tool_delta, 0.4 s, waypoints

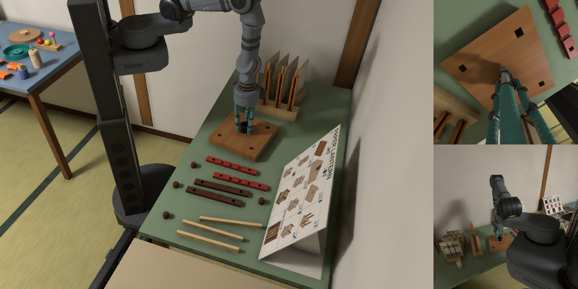R 121 940 1101, 1 100 -2, -33 -1 -94, 38. Base. Camera 999, 0 69 73, 100 0 0

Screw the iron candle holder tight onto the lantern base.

R501492501500499608495 B500500500
